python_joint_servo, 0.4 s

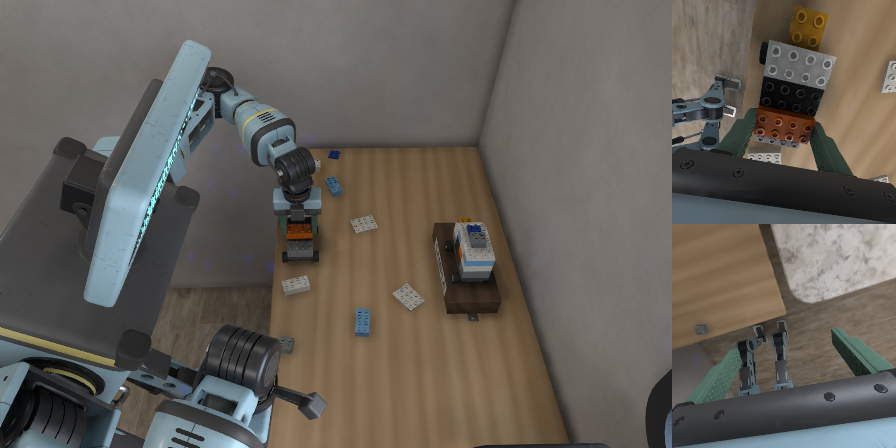R joints 151 52 -91 125 -62 98 -106, 377 -211 295, 0 0 -100, 0 -100 0, 110. L joints 125 84 -103 133 -95 83 -35, 359 366 85, 0 -1 -100, 100 9 0, 62. Torso joints 361. Base. Camera 502 -498 1066, -4 67 -74, 100 6 0
right.servo_j([2.627, 0.905, -1.591, 2.173, -1.076, 1.706, -1.842])
right.gripper.move(0.110)
left.servo_j([2.186, 1.459, -1.803, 2.318, -1.657, 1.453, -0.615])
left.gripper.move(0.062)
torso.move(0.361)
base.move(0.000, 0.000, 0.000)

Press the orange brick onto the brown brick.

right.servo_j([2.626, 0.901, -1.592, 2.170, -1.077, 1.706, -1.843])
left.servo_j([2.153, 1.454, -1.819, 2.303, -1.687, 1.419, -0.622])
left.gripper.move(0.053)
